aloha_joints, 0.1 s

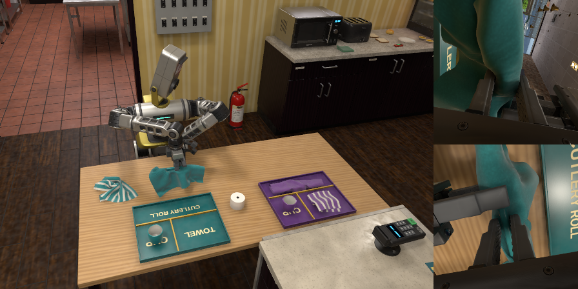R joints 119 6 -106 66 -57 92 -34, 480 -7 150, -3 0 -100, 100 0 -3, 14. L joints 117 8 -126 127 19 -102 42, 479 32 135, 100 0 -3, 3 0 100, 27. Torso joints 289. Base. Camera 1707 -229 1178, -77 26 -58, 29 95 4
[2.040, 0.146, -2.193, 2.214, 0.331, -1.783, 0.726, 0.24, 2.081, 0.110, -1.853, 1.159, -0.997, 1.611, -0.592, 0.13, 0.289, 0.000, 0.000, 0.000]

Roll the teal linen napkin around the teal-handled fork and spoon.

[2.039, 0.147, -2.193, 2.214, 0.330, -1.784, 0.727, 0.20, 2.081, 0.110, -1.852, 1.159, -0.997, 1.611, -0.592, 0.10, 0.289, 0.000, 0.000, 0.000]
